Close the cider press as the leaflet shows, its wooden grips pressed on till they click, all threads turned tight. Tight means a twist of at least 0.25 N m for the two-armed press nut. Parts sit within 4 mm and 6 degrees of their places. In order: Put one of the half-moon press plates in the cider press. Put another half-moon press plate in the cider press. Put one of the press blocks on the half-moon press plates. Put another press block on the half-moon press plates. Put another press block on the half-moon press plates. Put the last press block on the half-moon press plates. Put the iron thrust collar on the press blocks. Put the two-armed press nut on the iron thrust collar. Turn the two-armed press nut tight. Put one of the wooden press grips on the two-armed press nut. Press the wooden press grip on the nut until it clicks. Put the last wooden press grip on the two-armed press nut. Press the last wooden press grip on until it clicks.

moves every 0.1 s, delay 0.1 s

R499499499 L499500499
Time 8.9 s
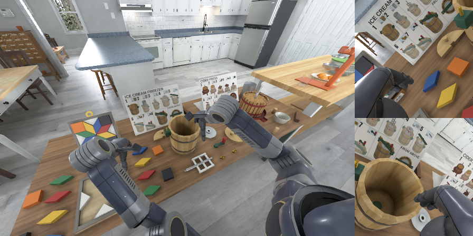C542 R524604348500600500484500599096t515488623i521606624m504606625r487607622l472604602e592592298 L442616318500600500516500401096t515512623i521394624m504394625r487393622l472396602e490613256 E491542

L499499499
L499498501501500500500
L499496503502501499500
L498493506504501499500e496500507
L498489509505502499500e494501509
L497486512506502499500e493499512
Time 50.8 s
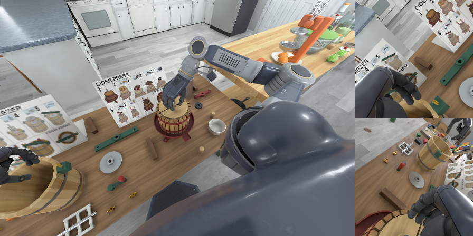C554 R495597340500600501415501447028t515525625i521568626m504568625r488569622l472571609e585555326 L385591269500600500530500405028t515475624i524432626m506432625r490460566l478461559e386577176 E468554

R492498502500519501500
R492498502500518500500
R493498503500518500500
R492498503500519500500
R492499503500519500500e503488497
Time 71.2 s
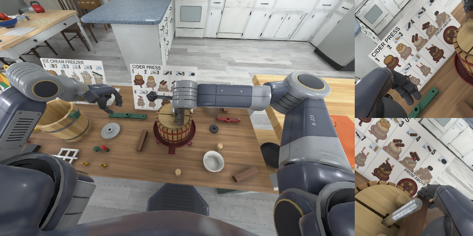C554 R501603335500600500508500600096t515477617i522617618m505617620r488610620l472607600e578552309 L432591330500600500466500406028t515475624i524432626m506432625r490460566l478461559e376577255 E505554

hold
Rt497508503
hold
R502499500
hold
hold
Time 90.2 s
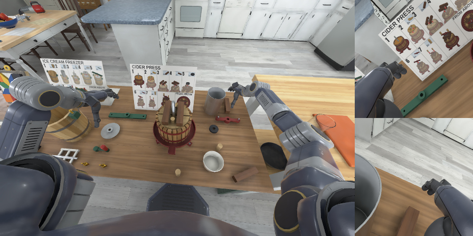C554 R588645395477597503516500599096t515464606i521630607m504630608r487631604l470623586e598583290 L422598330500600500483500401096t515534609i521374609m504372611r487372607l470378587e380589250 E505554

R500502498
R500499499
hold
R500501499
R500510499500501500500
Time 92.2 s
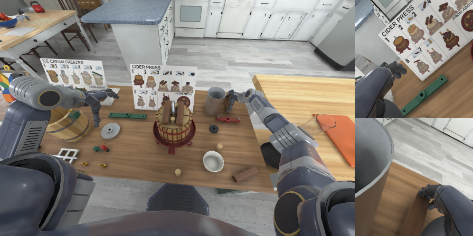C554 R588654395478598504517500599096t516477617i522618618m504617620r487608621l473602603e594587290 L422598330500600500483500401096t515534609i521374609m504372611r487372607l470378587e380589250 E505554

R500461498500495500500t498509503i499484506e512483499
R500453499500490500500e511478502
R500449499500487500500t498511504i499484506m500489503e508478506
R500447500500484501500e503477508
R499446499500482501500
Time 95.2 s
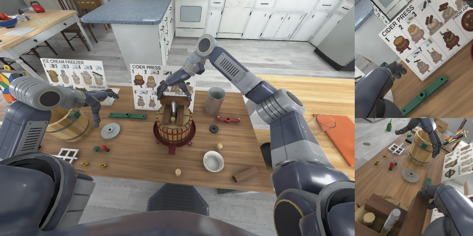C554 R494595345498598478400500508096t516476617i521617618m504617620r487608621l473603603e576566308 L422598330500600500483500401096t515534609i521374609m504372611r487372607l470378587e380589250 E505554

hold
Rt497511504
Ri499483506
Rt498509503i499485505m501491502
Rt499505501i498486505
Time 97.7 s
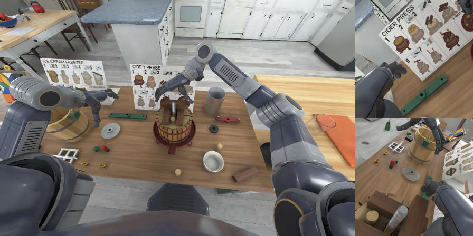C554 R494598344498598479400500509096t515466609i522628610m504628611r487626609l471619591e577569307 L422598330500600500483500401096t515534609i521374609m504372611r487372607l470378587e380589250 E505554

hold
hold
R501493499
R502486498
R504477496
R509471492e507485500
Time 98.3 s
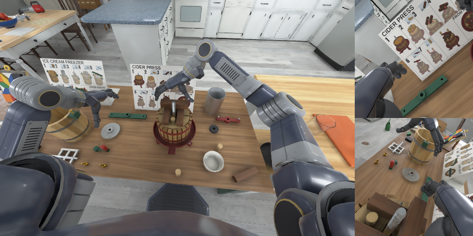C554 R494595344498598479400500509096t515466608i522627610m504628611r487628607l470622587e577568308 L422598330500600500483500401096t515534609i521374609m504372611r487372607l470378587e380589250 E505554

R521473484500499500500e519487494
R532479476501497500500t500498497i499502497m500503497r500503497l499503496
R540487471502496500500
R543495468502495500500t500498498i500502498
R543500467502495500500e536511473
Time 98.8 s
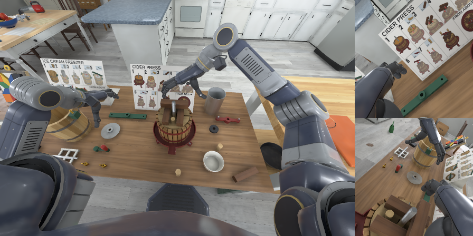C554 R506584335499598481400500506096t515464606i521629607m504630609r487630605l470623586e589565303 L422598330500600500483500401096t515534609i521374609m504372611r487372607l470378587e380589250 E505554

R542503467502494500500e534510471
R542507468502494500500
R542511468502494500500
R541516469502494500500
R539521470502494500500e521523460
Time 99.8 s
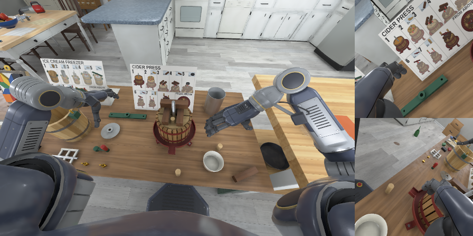C554 R549601303501600491401500485096t515464606i521630607m504631608r487631604l470623586e617582262 L422598330500600500483500401096t515534609i521374609m504372611r487372607l470378587e380589250 E505554

R531535477502494500500e505507454
R531535477503494501500e503503454
R531535476503495500500e498506455
R530535476502495500500e497502459
R530535477502494500500e498495463
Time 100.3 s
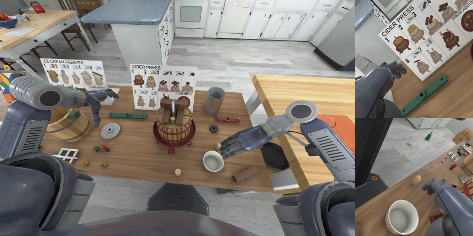C554 R566620291501600496403500474096t515464606i521630607m504631608r487631604l470623586e619586236 L422598330500600500483500401096t515534609i521374609m504372611r487372607l470378587e380589251 E505554

R530536478502495500500e496496467
R528535479502496501500e498491472
R522533483502497501500e498492480
R516530487501498500500
R509526492
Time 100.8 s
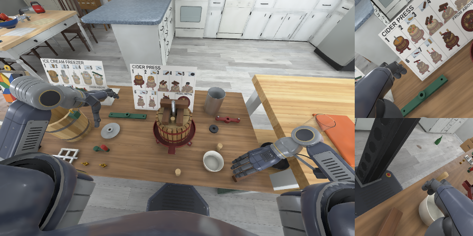C554 R581640280500600500406499466096t515464606i521630607m504631608r487631604l470623586e617583219 L422598331500600500483500401096t515534609i521374609m504372611r487372607l470378587e380589251 E505554

R505520496
R501510499
R500502499
hold
hold
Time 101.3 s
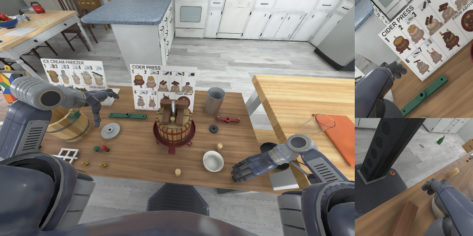C554 R584649278500600500406500466096t515464606i521630607m504631608r487631604l470623586e615586217 L422598331500600500483500401096t515534609i521374609m504372611r487372607l470378587e380589251 E505554

R500500499
hold
hold
R499500500
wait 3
R500511499
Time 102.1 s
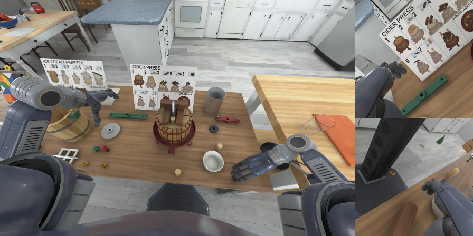C554 R584649278500600500406500466096t515464606i521630607m504631608r487631604l470623586e615586217 L422598330500600500483500401096t515534609i521374609m504372611r487372607l470378587e380589251 E505554

R501522499t500504504i500496504m500496504r500495504l501495505
R501523499t500511510i500488510m500488510r500488510l502488511
R500517499t500511510i500488510m500488510r500488510l501489510
R500509499t500509507i500487509m500487509r500488509l500495504
Rt500506503i500494504m500494503r500494504
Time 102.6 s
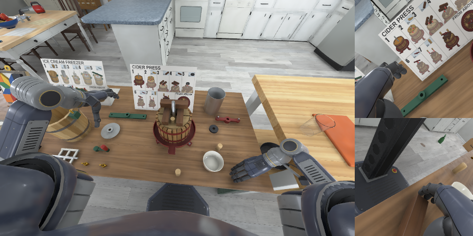C554 R584658278500600500406500466096t515472615i521619616m504619618r487619614l472609599e614590218 L422598330500600500483500401096t515534609i521374609m504372611r487372607l470378587e380589251 E505554

R500501499t500498498i500497501m500499500r500494503l500501500
Rt500502500i500494502m500498499
Rt500510505i500490504m500496501
Rt501517507i499489504m500495501r500499501
Rt500515506
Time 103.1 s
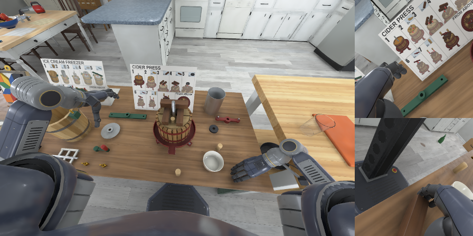C554 R584659278500600500406500466096t515474616i521617618m504617619r487612619l472609599e614590218 L422598331500600500483500401096t515534609i521374609m504372611r487372607l470378587e380589251 E505554

Rt500517506i499483507m500490504r500496502l500497502
R499499499t499514505i500481508m500488504
R498491499t498514505e504494501
R497482501
R492473503
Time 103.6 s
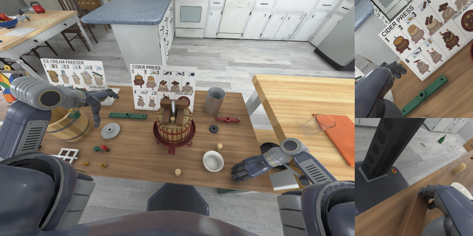C554 R584656278500600500406500466096t516476617i522618618m504617620r487608621l472606601e614589218 L422598330500600500483500401096t515534609i521374609m504372611r487372607l470378587e380589251 E505554

R486467505500501500500
R479463508500503500500
R472462512500505500500i499484506m500490503
R468463514500505500500t498513505i499485506m500491503e508494517
R466464515500505500500t498512504
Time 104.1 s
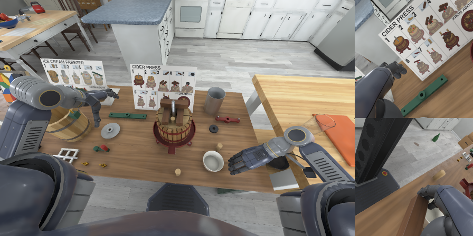C554 R573637284500600500404500471096t515476617i522617618m504617620r487608621l472606601e617586221 L422598331500600500483500401096t515534609i521374609m504372611r487372607l470378587e380589251 E505554

R465465515500506500500t499511504i499486505m500492502
R465465515500506500500t499510503i500487505
R465465514500506501500t499508502i500488504m500493501e506491534
R465465515501506501500t498507502
R465465515501506500500t498507502i499486506m500491502
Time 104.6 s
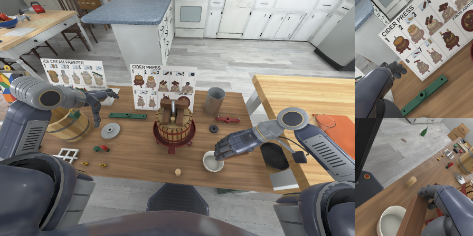C554 R552616293500600500402500482096t515477617i522618617m504618620r487608621l472606601e621581242 L422598330500600500483500401096t515534609i521374609m504372611r487372607l470378587e380589251 E505554

R464465515500506500500t498512504i499482507m500489503
R464467516500506500500t497513504i499481507e498479548
R463470517500506501500e493478548
R461473519500506501500e488478549
R459476521500506501500e484477549
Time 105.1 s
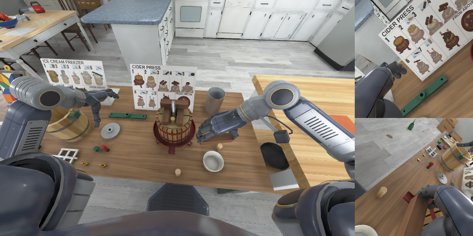C554 R531599303500600499400500493096t515477617i521618618m504617620r487608621l472606601e618570268 L422598330500600500483500401096t515534609i521374609m504372611r487372607l470378587e380589250 E505554

R458481522501506500500
R458484523501506500500
R457488524500506501500
R457492525500505501500e468485538
R459496525501505500500e468484533
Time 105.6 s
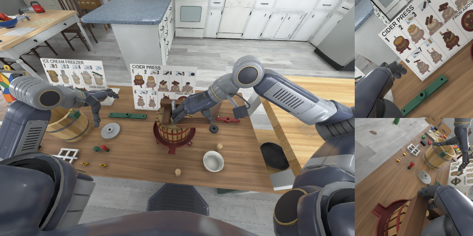C554 R510591314500600499400500503096t515477617i521618618m504617620r487608621l472606601e607561288 L422598330500600500483500401096t515534609i521374609m504372611r487372607l470378587e380589250 E505554

R462499524501504500500e469491528
R470505521e473499521
R479510518501501501500e479503514
R489512513
R497512507
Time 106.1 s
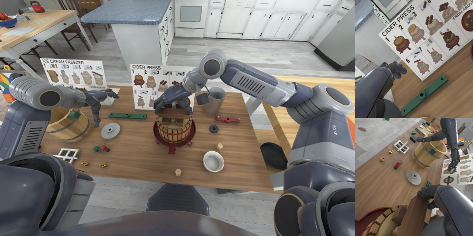C554 R493594326500600500400500507096t515477617i521618618m504617620r487608621l472606601e592557302 L422598330500600500483500401096t515534609i521374609m504372611r487372607l470378587e380589250 E505554

R500508503
R501502500
hold
Rt498513504i499480507m501489503
hold
hold
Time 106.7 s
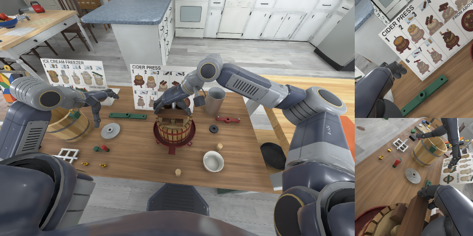C554 R492597328500600500400500507096t515477617i521618618m504617620r487608621l472606601e590559303 L422598330500600500483500401096t515534609i521374609m504372611r487372607l470378587e380589250 E505554

R502499499
hold
hold
R501499498
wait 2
R501500500499501500500
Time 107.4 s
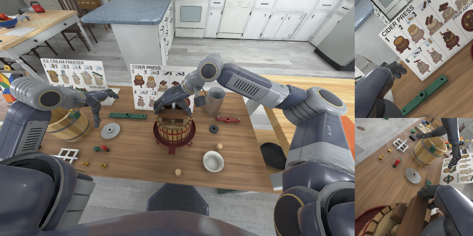C554 R493596327500600500400500507096t515477617i522618618m505617620r487608621l472606601e591559302 L422598330500600500483500401096t515534609i521374609m504372611r487372607l470378587e380589250 E505554

R501501501498502500500
R501503500498501501500t499512504
R501505499t498511505i499485506m500492502
R501504499500500500500t498503501i500495502m500497500
Rt499501500i500501499m500501499r500501500l500501499
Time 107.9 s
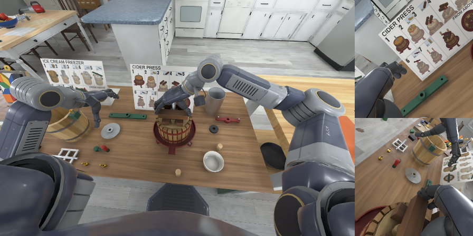C554 R493598328499600498400499509096t515476617i522617618m505617621r487608621l472606601e591561302 L422598330500600500483500401096t515534609i521374609m504372611r487372607l470378587e380589250 E505554

Rt501500499i500503498m500503498r500503499l500502498
Rt506496498i500503498m500503498r500504498l500504497
Rt500496497i500503497m500504497r500505497l500505497
R501499499t498491492i500509492m500509492r500513490l499512490
Rt498494494i499507493m500507493
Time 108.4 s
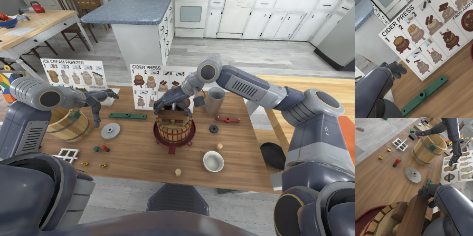C554 R493598328499600498400500509096t517472615i522622615m505621617r487612619l472610598e590561302 L422598330500600500483500401096t515534609i521374609m504372611r487372607l470378587e380589250 E505554

Ri499503497
Rm499500499r500506495l499504496
Rr500505497l499504496
Rl499504495
hold
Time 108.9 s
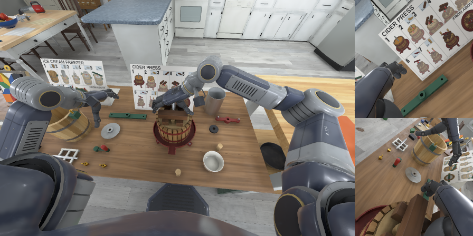C554 R493598328499600498400500509096t515466609i521627610m504627611r487628607l471621588e590561302 L422598330500600500483500401096t515534609i521374609m504372611r487372607l470378587e380589250 E505554

hold
R501493499
R502486499
R505476500
R510470501500501500500e505484498
R520472504500507500500e514483493
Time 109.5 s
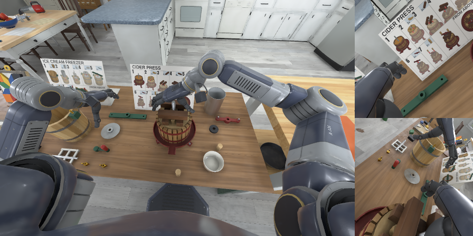C554 R493593328499600498400500509096t515466609i521627610m504627611r487628607l471620589e590558303 L422598330500600500483500401096t515534609i521374609m504372611r487372607l470378587e380589250 E505554

R529480507500514500500t500503503i500495504m500496504r500495504l501495505e522488485
R532489507500518500500t500510508i500487510m500488510r500487509l501488511e525490481
R530496507500519500500t500512508i500487509m500488509r500487509l501488510
R528501507500519500500t500509506i500486509m500487508r500488508l500489508
R528505507501519499500t500505503i500487507m500487506r500489506l500489507
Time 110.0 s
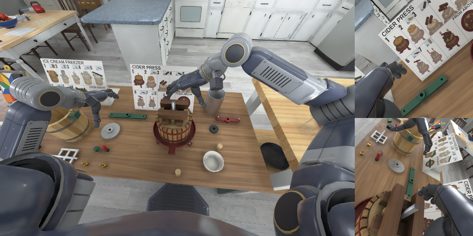C554 R507583332499600498406499534096t515475616i521616618m504617619r487617615l472609599e601551295 L422598330500600500483500401096t515534609i521374609m504372611r487372607l470378587e380589250 E505554

R527509506501519499500t500503502i500486505m500488504r500489504l500490505
R525512505500519500500t500504502i500486502m500489502r500489502l500491504e517498481
R524515505500519500500t500508504i500493501m500488501r500488501l500499500e515497482
R523517505501519499500t500512504i500496500m500495500r500494500l500498501
R520519504501519499500t500512503i500496500m500495500r500495500
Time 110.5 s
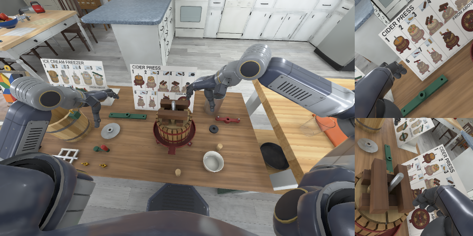C554 R521589336499600499424500565096t515484621i521596625m504598625r487599621l472595607e611551284 L422598330500600500483500401096t515534609i521374609m504372611r487372607l470378587e380589250 E505554

R519521504500519500500t500510502m500496500r500496500
R518522504500519500500t500507501
R517523504500519499500t500506500e504502495
R517525504500519499500e501503498
R517527504501518499500t499500500i500499500m500499500e502509498
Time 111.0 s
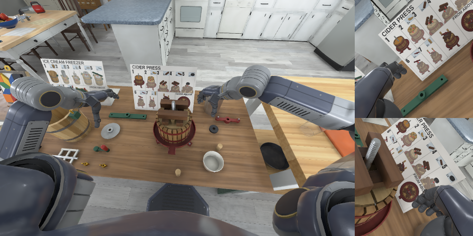C554 R532602339500600500455500589077t515500625i521592625m504592625r487593621l472594607e615552279 L422598330500600500483500401096t515534609i521374609m504372611r487372607l470378587e380589250 E505554

R520533504501513500500t500506501i500495500m500498500e504516494 Le500501501
R524539505500508500500t500501500i501500500m500500499e507521488
R527543506500504500500i500502500m500501500e506523486
R527545507e506525484
R527546507i500501500e504524485
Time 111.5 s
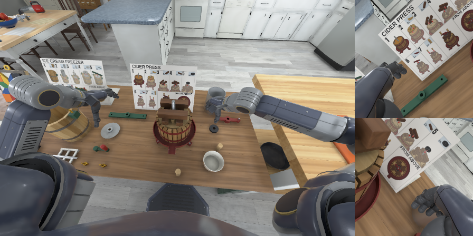C554 R543620342500600500472500596074t515503625i521591626m504591625r487592622l472594607e617560274 L422598330500600500483500402096t515534609i521374609m504372611r487372607l470378587e380589251 E505554

R525546506e502523487
R521542505e500521490
R515537503e498519494
R509530501
R504522500
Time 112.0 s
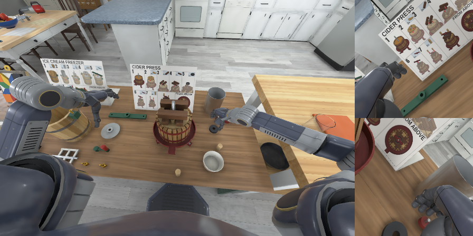C554 R555644346500600500472500596075t515502624i521592626m504592625r487592622l472594607e618572268 L422598330500600500483500401096t515534609i521374609m504372611r487372607l470378587e380589250 E505554

R502512500
hold
hold
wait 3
R499499499
hold
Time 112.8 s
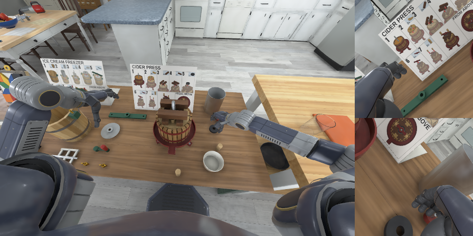C554 R556650346500600500472500596075t515502624i521592626m504592625r487592622l472594607e617576267 L422598330500600500483500401096t515534609i521374609m504372611r487372607l470378587e380589250 E505554

R499499500
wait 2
Rl500499500
Rt500499500i500502500r500499500
Rt500494500i501506500m501504500r500483497l501493502
Rt500490499i502508500m502509500r501456479l504468500
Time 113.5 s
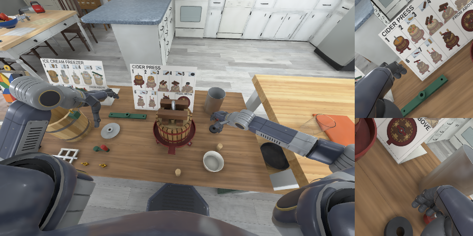C554 R556650346500600500472500596076t515502624i521592626m504592625r487592621l472593608e617576267 L422598330500600500483500401096t515534609i521374609m504372611r487372607l470378587e380589250 E505554

Rt500489499i502508500m502512500r502454460l507448480
Rt500492499m501510500r503471451l506457456
Ri501505499l502482456
hold
Rr500500497l500503493
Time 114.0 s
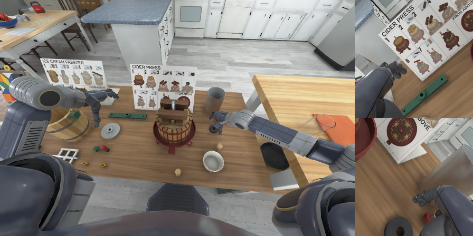C554 R556650346500600500472500596096t515488623i523604625m506606626r490540570l479537568e617576267 L422598330500600500483500401096t515534609i521374609m504372611r487372607l470378587e380589250 E505554

Rt500503501i500495501m500496500r500500499l501501497
R500501499t500509502i500489501m500488500
R500503499t500508501
R500504499m500496499
R500503499t500503500m500497500
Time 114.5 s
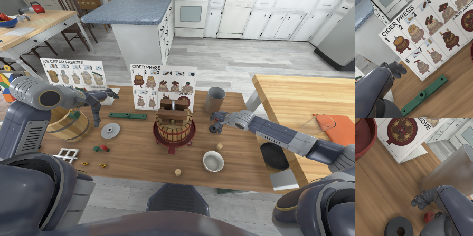C554 R556651346500600500472500596084t515496625i524594626m506596626r490540566l479539560e617577267 L422598330500600500483500401096t515534609i521374609m504372611r487372607l470378587e380589250 E505554

R500503499t499500500i500502500m500499500
R500504499t500505501i500499500m500496500r500500499l500500499
R500510499t500502500i500499500m500499500r500501500l500499500
R500516499t500503500m500498500l500500499
R500517499t500508500i500497500m500496500r500501498l500500498
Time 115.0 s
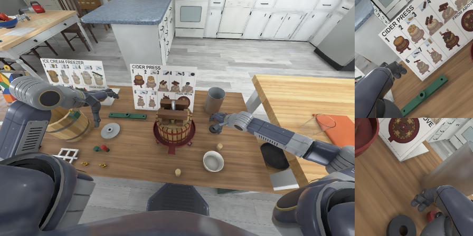C554 R556654346500600500472500596078t515500625i524593626m506593625r490540566l479539559e616579267 L422598330500600500483500401096t515534609i521374609m504372611r487372607l470378587e380589250 E505554

R500514499500501500500t500504500i500494500m500492500r500499500l500500501e496507502
R500507499t500509499i500490499m500488500r500499501l500500501e498502502
Rt500508499i500490499m500488500r500500501e499501501
Rt500509500i500490500m500495500
Rt500504500i500495500m501501500
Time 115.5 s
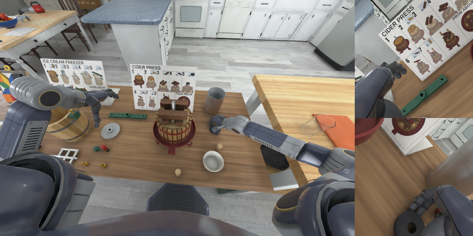C554 R556660346500600500472500596056t515511624i524583625m506581625r490540566l478539560e615582267 L422598330500600500483500401096t515534609i521374609m504372611r487372607l470378587e380589250 E505554

Rt500501500i500499500m500498499
Rt500508500i500497500m500494499r500500498l501500499
Rt501515498i499494499m500490498r500500497l501500497
Rt501517498i499492499r500500497
Rt501518497i499491499m500489498r500500497l501500497
Rr500500497
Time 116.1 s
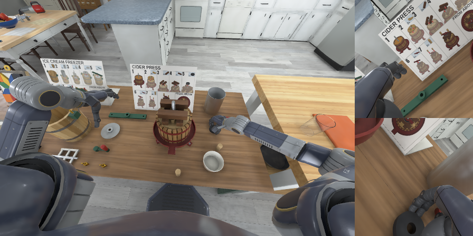C554 R556660346500600500473500596051t515513624i524579625m506580625r490540563l479539557e615582267 L422598330500600500483500401096t515534609i521374609m504372611r487372607l470378587e380589250 E505554

Rr500500497l501501498
Rr500500497l500500498
R500498499
R499489499r500501497l500500498
R498478499
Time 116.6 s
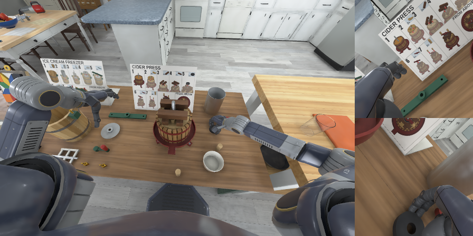C554 R556660346500600500472500596051t515513624i524578625m506579625r490540559l479539554e615582267 L422598330500600500483500401096t515534609i521374609m504372611r487372607l470378587e380589250 E505554

R495468498
R491461498r499501499l500501499e505479506
R486455497e504474510
R482450496
R479449496r500502499l500501499
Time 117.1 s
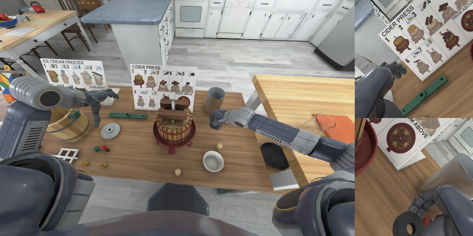C554 R552643346500600500473500596051t515513624i524578625m506579625r490541557l478540552e617573269 L422598330500600500483500401096t515534609i521374609m504372611r487372607l470378587e380589250 E505554

R477450496e496476517
R476450496e493472520
R477449496e491471520
R477450496e491471519
R477450495
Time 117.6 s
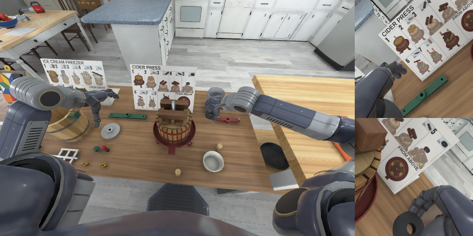C554 R540615344500600500473500596051t515513624i524578625m506579625r490543556l478541551e615559278 L422598330500600500483500401096t515534609i521374609m504372611r487372607l470378587e380589250 E505554

R476450495
R475450495e485472518
R473453495e479470520
R469456495e476472521
R462463494e470475524
